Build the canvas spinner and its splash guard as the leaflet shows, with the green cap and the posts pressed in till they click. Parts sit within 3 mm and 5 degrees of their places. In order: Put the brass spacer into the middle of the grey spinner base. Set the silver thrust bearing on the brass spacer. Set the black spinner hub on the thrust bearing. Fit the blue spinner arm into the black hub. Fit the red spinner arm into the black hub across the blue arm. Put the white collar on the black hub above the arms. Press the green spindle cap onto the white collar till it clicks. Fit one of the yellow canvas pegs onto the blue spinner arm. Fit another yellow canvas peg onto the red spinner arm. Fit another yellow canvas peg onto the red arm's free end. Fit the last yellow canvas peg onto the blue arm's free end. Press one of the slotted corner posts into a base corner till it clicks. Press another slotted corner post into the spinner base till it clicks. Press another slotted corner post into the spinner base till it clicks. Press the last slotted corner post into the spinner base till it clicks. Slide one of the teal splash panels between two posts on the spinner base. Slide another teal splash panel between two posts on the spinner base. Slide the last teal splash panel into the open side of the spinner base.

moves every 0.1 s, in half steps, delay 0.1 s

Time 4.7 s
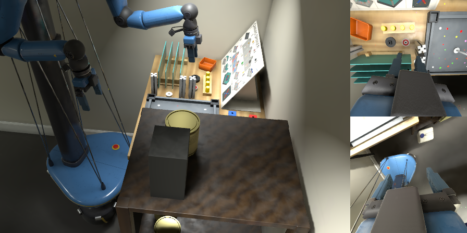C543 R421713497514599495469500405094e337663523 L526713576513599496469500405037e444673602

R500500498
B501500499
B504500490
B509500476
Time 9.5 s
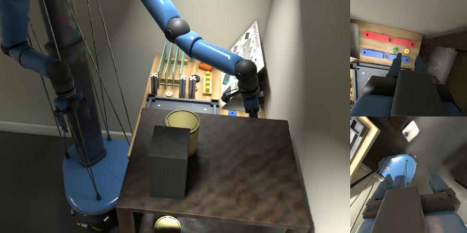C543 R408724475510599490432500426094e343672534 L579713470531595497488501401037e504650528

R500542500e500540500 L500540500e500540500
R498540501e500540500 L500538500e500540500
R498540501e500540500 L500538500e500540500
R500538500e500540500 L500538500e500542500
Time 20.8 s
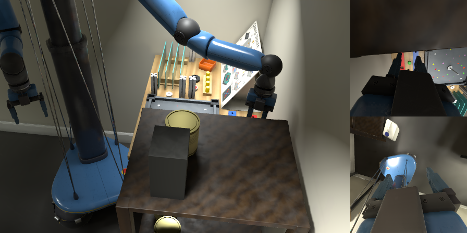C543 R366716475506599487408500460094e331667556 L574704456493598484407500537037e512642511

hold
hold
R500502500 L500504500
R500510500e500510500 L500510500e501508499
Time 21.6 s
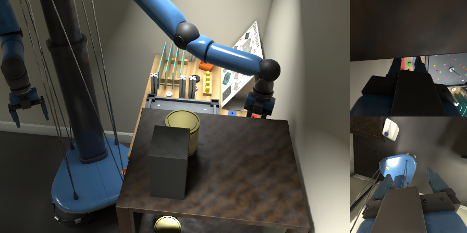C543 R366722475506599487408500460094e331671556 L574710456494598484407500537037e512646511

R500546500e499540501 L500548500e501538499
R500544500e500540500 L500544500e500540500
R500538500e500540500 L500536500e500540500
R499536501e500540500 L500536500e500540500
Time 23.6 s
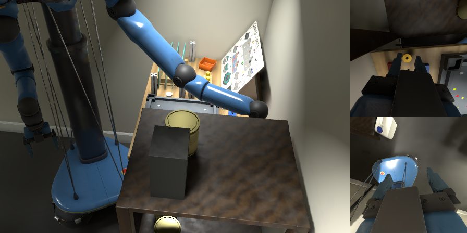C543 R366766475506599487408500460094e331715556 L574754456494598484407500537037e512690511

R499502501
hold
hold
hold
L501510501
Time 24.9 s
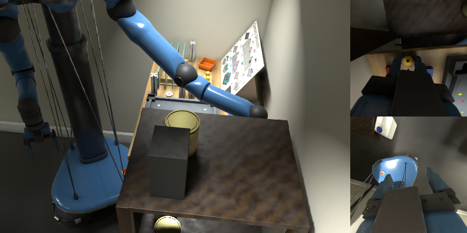C543 R366766475506599487408500460094e331716556 L575759457494599484407500537037e513689510

hold
hold
hold
hold
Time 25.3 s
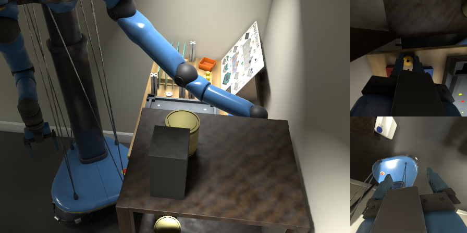C543 R366766475506599487408500460094e331716556 L575759457494599484407500537027e513689510

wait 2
R500496500 L499496501
R500488500e500490500 L499488501e499494501
R500478500e500476500 L500476500e500476500
R500466500e500464500 L500464500e500464500
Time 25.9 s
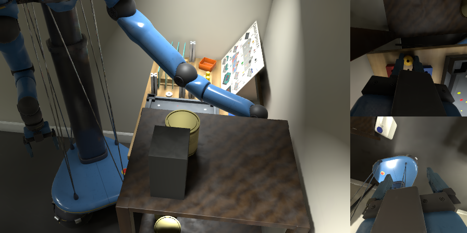C543 R366764475506599487408500460094e331716556 L575757457494599484407500537026e513689510

R500456500e500460500 L499456499e499462501
R500448500e501460499 L500448500e499462501
R500454500e500460500 L499452501e499462501
R500460500e500458500 L499460501e500460500
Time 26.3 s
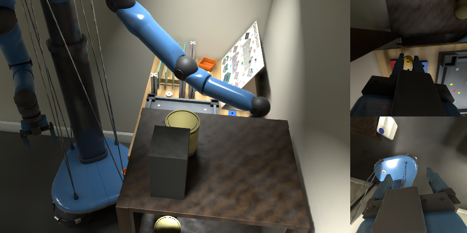C543 R366754475506599487408500460094e331707555 L575747457494599484407500537026e513681510

R500460500e500458500 L500462500e500460500
R500458500e500460500 L500458500e500460500
R500460500e500460500 L500458500e500462500
R499462501e501460501 L500462500e500460500
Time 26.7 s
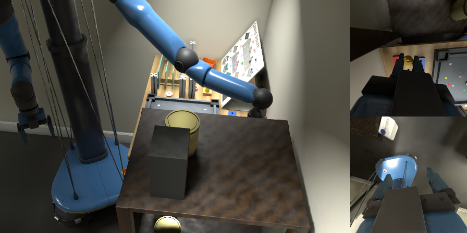C543 R366745475506599487408500460094e331698555 L575738457494599484407500537026e513672511

R499462501e501460501 L500462500e500462500
R500460500e500462500 L500460500e499464501
R500462500e500462500 L500462500e500462500
R500464500e500462500 L499464501e500462500
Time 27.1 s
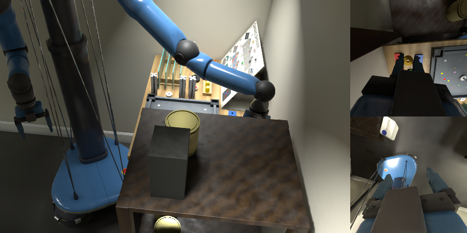C543 R366736475506599487408500460094e331690555 L575729457494599484407500537026e513663510

R500464500e500460500 L500462500e500462500
R500460500e500460500 L500460500e500462500
R500462500e500460500 L500460500e500462500
R500464500e500460500 L499464501e500462500
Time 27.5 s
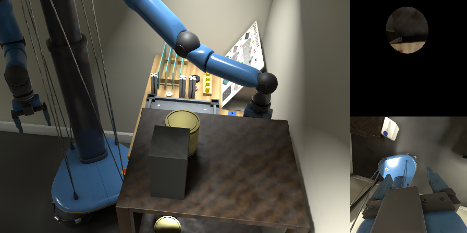C543 R366728475506599487408500460094e331681555 L575721457494599484407500537026e513654510

R500470500e501458501 L500470500e500458500
R500482500e500468503 L500480500e501468499
hold
hold
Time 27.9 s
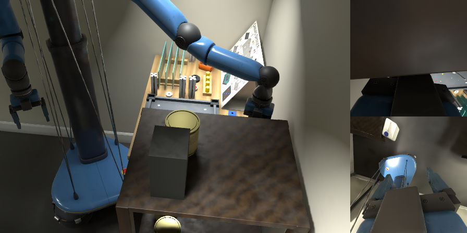C543 R366723475506599487408500460094e331673556 L574715457494599484407500537026e513646510

hold
hold
L496498502
L479500516500498500500
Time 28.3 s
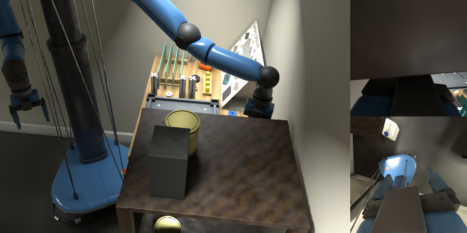C543 R366723475506599487408500460094e331673556 L575715457494599484407500537026e513646510

L459504533
R499498501 L440510548497494500500
L424512558499492501500
L416514564501490501500
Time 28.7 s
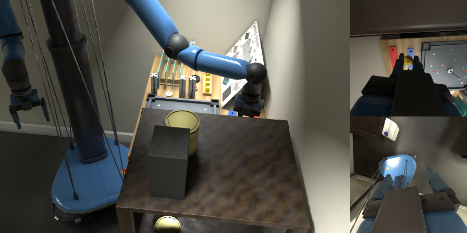C543 R366723475506599487408500460094e331673556 L564717465495598483406501534026e503661517

L415516566501490501500
L415518566501490501500
L416518564500488500500
L415520566500488500500
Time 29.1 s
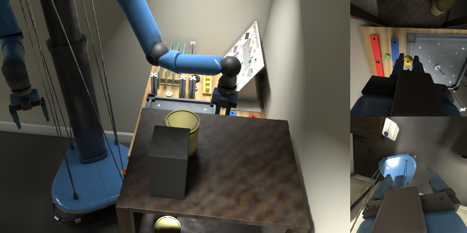C543 R366723475506599487408500460094e331673556 L546720479496599483404501526026e485677530

L416520567501490501500
L416520567501490501500
L416520564501490501500
L417524563501490501500
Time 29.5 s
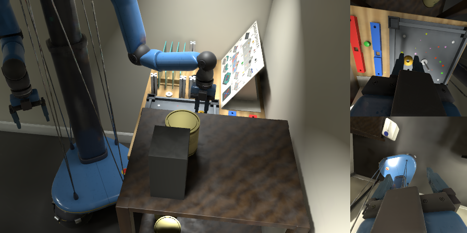C543 R366723475506599487408500460094e331673556 L527725494498599483402501518026e466686543

L420526562499490501500
L431528554499492501500
L446528540
L471518522
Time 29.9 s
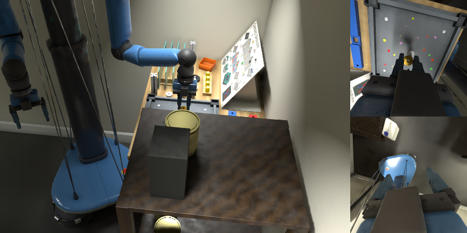C543 R366723475506599487408500460094e331673556 L511731506498598483401500512026e446687555

L490508507
hold
L501500499
hold
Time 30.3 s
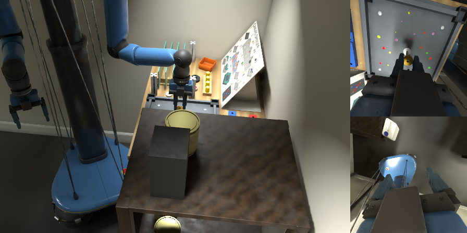C543 R366723475506599487408500460094e331673556 L509733508498598483401500512026e442687558

L500498500
hold
L500498500
hold
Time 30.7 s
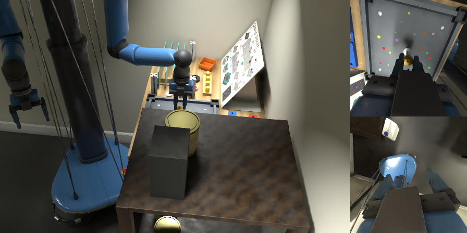C543 R366723475506599487408500460094e331673556 L509732508498598483401500512026e442687558

hold
L503506500
L504512501
L501512501
L500512500
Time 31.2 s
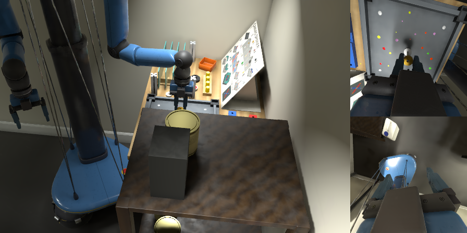C543 R366723475506599487408500460094e331673556 L509734508498598483401500512026e442687558

L500520500
L500530500
L500538500
L500544500
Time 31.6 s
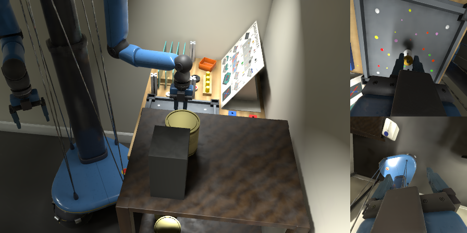C543 R366723475506599487408500460094e331673556 L509740508498598483401500512026e442687558

L500546500
L500544500
L500536500
L500528500501500499513
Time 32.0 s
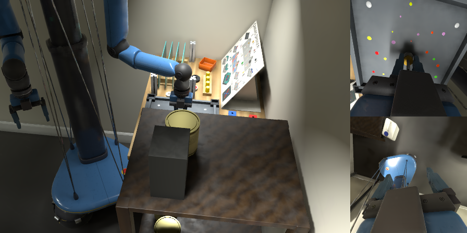C543 R366723475506599487408500460094e331673556 L509750508498598483401500512026e441687558

L500514500
L500504500
hold
hold
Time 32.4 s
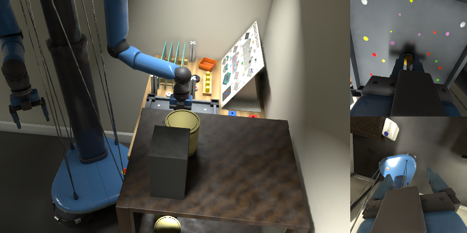C543 R366723475506599487408500460094e331673556 L509753508498599483401500512029e442687558

hold
hold
hold
L500468500
L500434500
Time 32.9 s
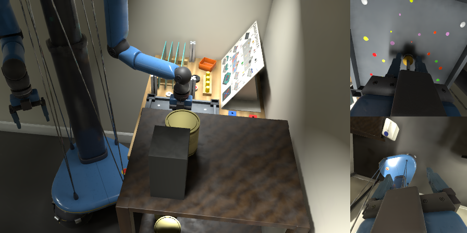C543 R366723475506599487408500460094e331673556 L509752508498599484401500512039e442687558

L500412500
L499404501500500500504
L500418508500498500500
L506438520501494501519
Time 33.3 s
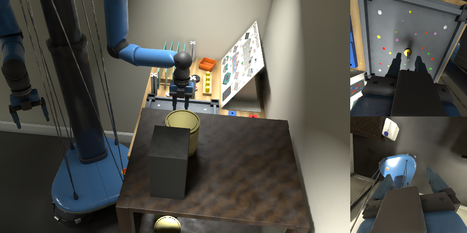C543 R366723475506599487408500460094e331673556 L509733509499599483401501511039e442687558

L513458545503486503500
L521474571504480501500
L525488591506472500500
L525494602508468500500
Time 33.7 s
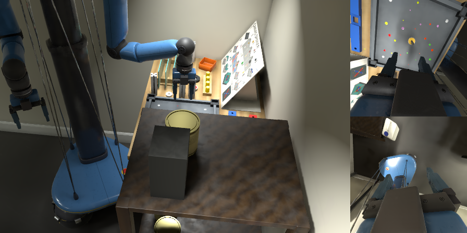C543 R366723475506599487408500460094e331673556 L513724520500599485400500499058e441687557

L527498607510466501500
L527500607510466501500
L527500607509466503500
L527500607509466503500
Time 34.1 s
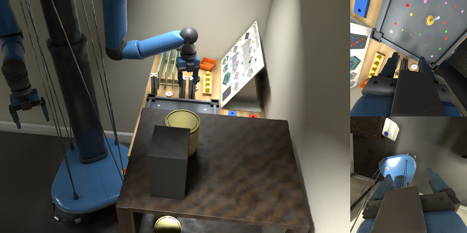C543 R366723475506599487408500460094e331673556 L519724544502600491404500474058e440687554

L528500608509466503500
L528500608509466503500
L525510602509466503500
L522524591507470504500
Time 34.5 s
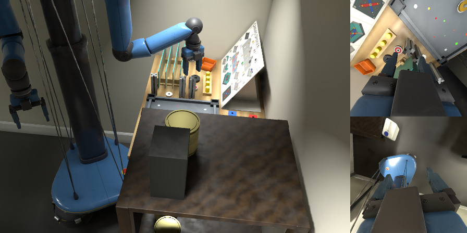C543 R366723475506599487408500460094e331673556 L525724567502600497414500450058e448688553

L518540566506478503500
L510556539504488501500
L505580518
R499500499 L502596504
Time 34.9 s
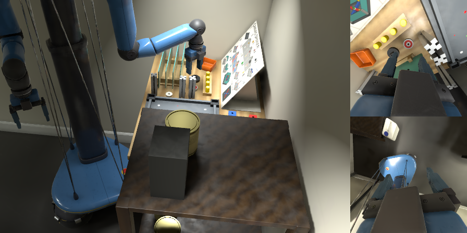C543 R366722475506599487408500460094e331673556 L528734579500600500421500438058e453687554

L499594499
L499578499
L500544500
hold
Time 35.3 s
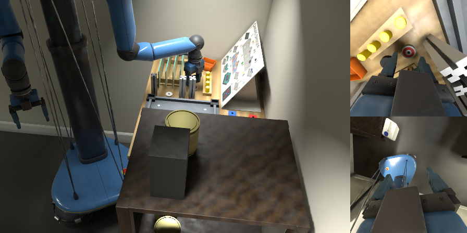C543 R366723475506599487408500460094e331673556 L528753580500600500421500438058e453687554

L500500500
hold
L500502500
L501512499
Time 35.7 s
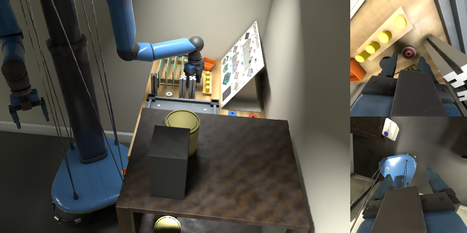C543 R366723475506599487408500460094e331673556 L528753580500600500421500438058e452687554

L503524500
L503528500
L500524500
L499514499
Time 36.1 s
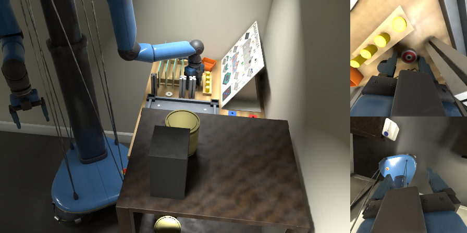C543 R366723475506599487408500460094e331673556 L529758580500600500421500438058e453687554

hold
hold
L500500500500498500473
hold
hold
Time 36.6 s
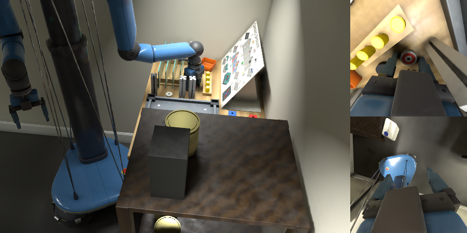C543 R366723475506599487408500460094e331673556 L528760579500600500422500438058e453687555

hold
L500498500
hold
hold
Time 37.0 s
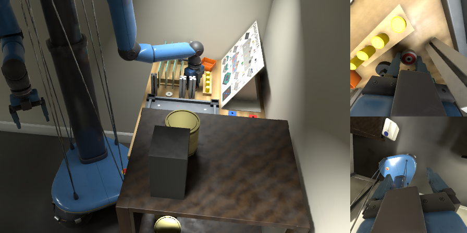C543 R366723475506599487408500460094e331673556 L528760579500600500422500438041e454687555

hold
L500470500
L500438500
L500416500
L500406500
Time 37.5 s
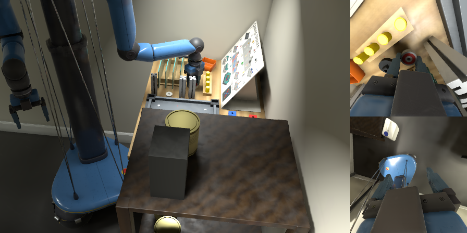C543 R366723475506599487408500460094e331673556 L529753579500600500422500438041e453687554

L500400500
L500402497
L497422486
L492442471500496500500
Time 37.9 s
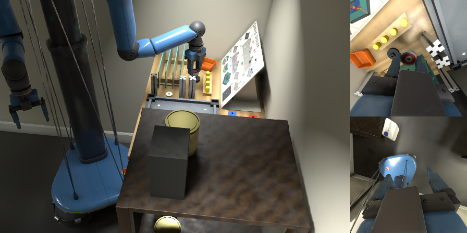C543 R366723475506599487408500460094e331673556 L528732579500600500422501438041e453687554

L485464448500492500500
L480482427500492500500
L474496413499490501500
L472506406499488501500
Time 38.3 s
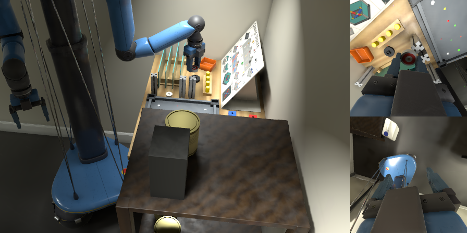C543 R366723475506599487408500460094e331673556 L525723568500600501425501434041e450688553

L474512402500488500500
L474512402499490499500
L471512402497490500500
L472512401497488500500
